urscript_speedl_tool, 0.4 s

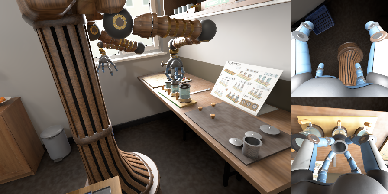R 205 407 1264, 0 100 0, 40 0 91, 53, tips 0 -37 178, 37 0 178, 0 36 178, -36 -1 178. L -445 361 1602, 0 100 0, 81 0 59, 195, tips 0 110 179, 110 0 179, 0 -110 179, -110 0 179. Base. Camera 570, -5 39 92, 99 12 0

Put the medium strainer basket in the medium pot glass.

speedl(in_tool([0.000, -0.001, 0.023, 0.00, 0.00, 0.00]), a=5) # right
rq_move(205) # right
set_thumb([0.000, 0.000, 0.000]) # right
set_index([0.000, 0.000, 0.000]) # right
set_middle([0.000, 0.000, 0.000]) # right
set_ring([0.000, 0.000, 0.000]) # right
speedl(in_tool([0.000, 0.000, 0.000, 0.00, 0.00, 0.00]), a=5) # left
rq_move(0) # left
set_thumb([0.000, 0.000, 0.000]) # left
set_index([0.000, 0.000, 0.000]) # left
set_middle([0.000, 0.000, 0.000]) # left
set_ring([0.000, 0.000, 0.000]) # left
set_base([0.000, 0.000, 0.000])
